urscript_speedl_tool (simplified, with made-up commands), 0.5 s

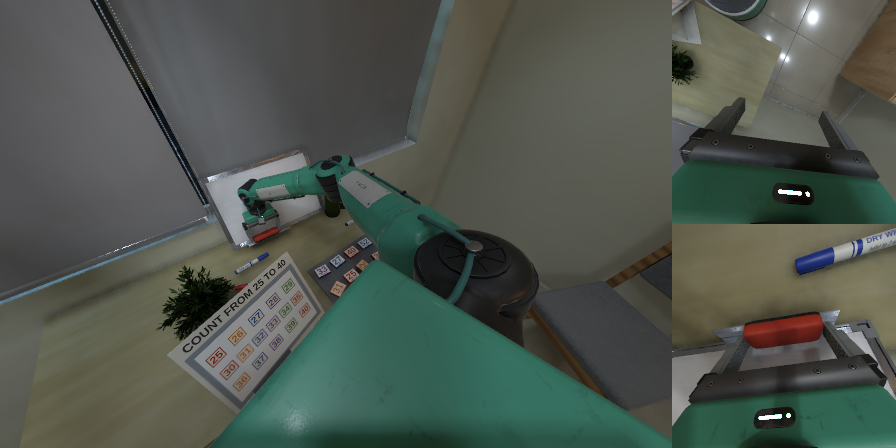R -294 689 633, 1 100 -1, -81 0 -59, 110. L -662 183 -176, 0 100 0, -64 0 -77, 110. Base. Head -50 45. Camera 1487, 0 71 70, 100 0 0

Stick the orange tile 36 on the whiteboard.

right: speedl(in_tool([-0.002, -0.003, -0.039, 0.00, 0.00, 0.01]), a=5)
right: rq_move(0)
left: speedl(in_tool([0.000, 0.000, 0.000, 0.00, 0.00, 0.00]), a=5)
left: rq_move(0)
set_base([0.000, 0.000, 0.000])
set_head([0.00, 0.00])
